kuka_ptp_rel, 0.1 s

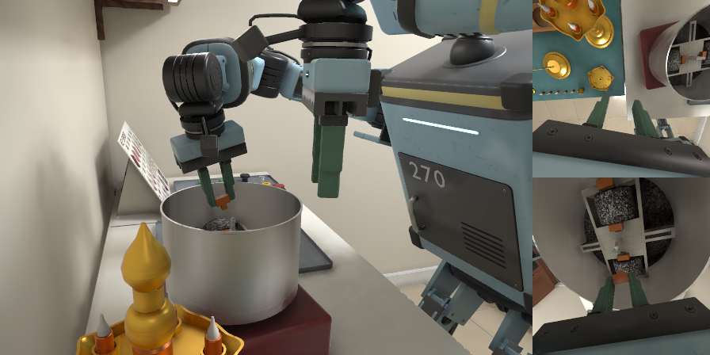R joints 129 13 -102 69 113 -102 -39, 533 -99 1041, -23 -15 -96, 97 4 -24, 25. L joints 145 35 -100 94 -65 96 -144, 494 178 1147, 0 0 -100, -37 -93 0, 40. Torso joints 431. Base. Camera 699 511 1261, -37 -89 -28, -93 38 2

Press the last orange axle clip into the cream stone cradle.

R: PTP_REL {A1 -0.05, A2 0.11, A3 0.00, A4 0.10, A5 -0.05, A6 0.05, A7 -0.01}
R: GRIP(0.0)
L: PTP_REL {A1 0.00, A2 -0.07, A3 0.00, A4 -0.04, A5 0.01, A6 0.00, A7 0.02}
